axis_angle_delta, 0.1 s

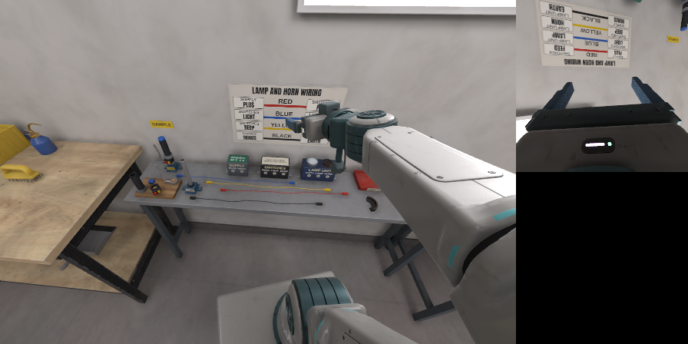R 439 -95 516, 94 1 -35, -4 100 -9, 110. Camera 3 134 778, 70 -14 -70, -20 -98 0

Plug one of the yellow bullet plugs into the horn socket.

position: -0.4 -2.4 0.0; rotation: 0.01 0.01 -1.00 3.1
